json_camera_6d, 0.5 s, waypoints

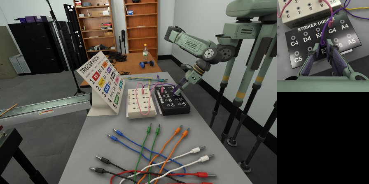R 226 -5 745, -52 68 51, 26 -45 86, 21. Base. Camera 447, -6 -87 -49
{"arm": {"position": [0.226, -0.005, 0.745], "rotation": [-0.814, -0.578, -0.059, 0.256, -0.448, 0.857], "gripper": 0.021}, "base": [0.000, 0.000, 0.000]}

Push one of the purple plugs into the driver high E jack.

{"arm": {"position": [0.225, -0.015, 0.740], "rotation": [-0.662, -0.710, -0.242, 0.205, -0.482, 0.852], "gripper": 0.021}, "base": [0.000, 0.000, 0.000]}
